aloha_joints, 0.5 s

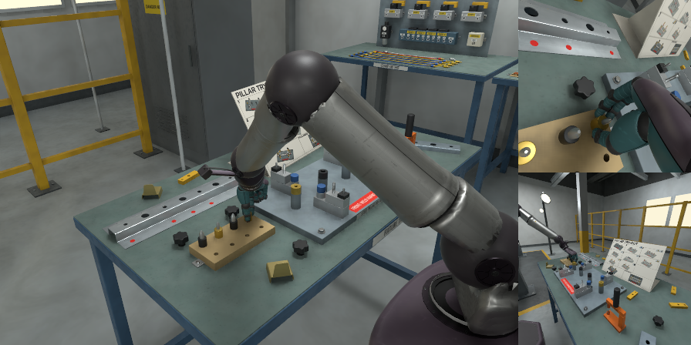R joints -34 49 -42 96 3 19 51, 621 -36 21, 0 0 -100, 72 -70 0, 14, tips 15 31 124, 24 60 125, 6 59 125, -10 40 58, -21 40 53. Torso joints 685. Base. Camera -62 555 591, 65 -61 -45, -70 -72 -4
[-0.586, 0.859, -0.730, 1.675, 0.054, 0.335, 0.896, 0.14, 0.015, 0.031, 0.124, 0.024, 0.060, 0.125, 0.006, 0.059, 0.125, -0.010, 0.040, 0.058, -0.021, 0.040, 0.053, 0.685, 0.000, 0.000, 0.000]

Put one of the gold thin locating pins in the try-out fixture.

[-0.593, 0.769, -0.757, 1.671, 0.029, 0.410, 0.860, 0.00, 0.016, 0.041, 0.122, 0.023, 0.055, 0.124, 0.006, 0.055, 0.124, -0.010, 0.041, 0.057, -0.021, 0.040, 0.052, 0.685, 0.000, 0.000, 0.000]
